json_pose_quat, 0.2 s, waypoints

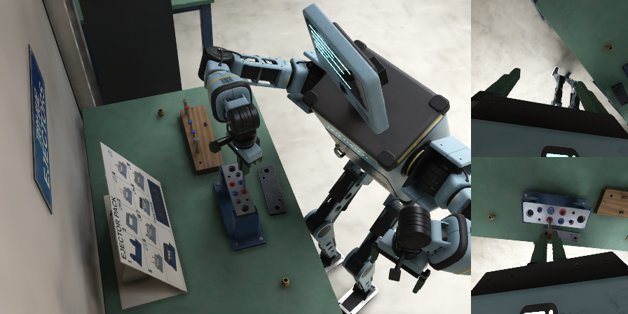R 460 -130 254, 0 0 -100, -6 -100 0, 11. L 388 372 278, -1 0 -100, 17 -99 0, 110. Base. Camera 1078 646 1510, -38 -51 -77, -79 62 -1
{"right": {"position": [0.460, -0.130, 0.254], "rotation": [0.000, 1.000, -0.031, -0.002], "gripper": 0.011}, "left": {"position": [0.388, 0.372, 0.278], "rotation": [0.002, -0.996, -0.084, 0.005], "gripper": 0.110}, "base": [0.000, 0.000, 0.000]}

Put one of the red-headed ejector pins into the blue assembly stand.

{"right": {"position": [0.460, -0.130, 0.249], "rotation": [0.000, 1.000, -0.031, -0.001], "gripper": 0.000}, "left": {"position": [0.387, 0.372, 0.277]}}
